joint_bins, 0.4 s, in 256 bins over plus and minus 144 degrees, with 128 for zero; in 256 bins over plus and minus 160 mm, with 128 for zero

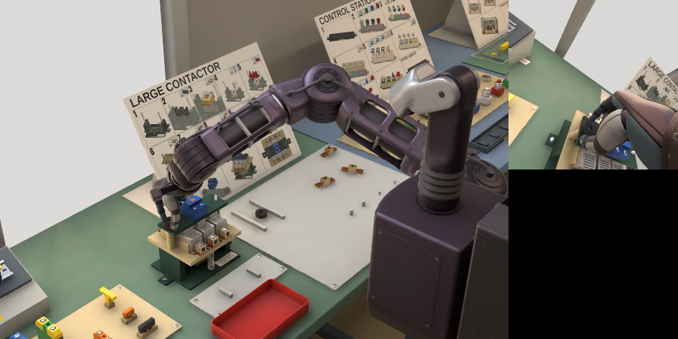R joints 114 -4 -112 81 80 -75 101, 540 115 132, 0 0 -100, 97 -24 0, 15, tips 12 20 104, 13 58 105, 5 36 61, -8 33 55, -18 32 49. Torso joints 606. Base. Camera -394 896 979, 58 -63 -52, -74 -67 -1

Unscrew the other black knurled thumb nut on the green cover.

127 134 130 135 123 136 115 39 127 128 128 128 126 127 128 128 128 128 128 128 128 128 128 127 128 128 128
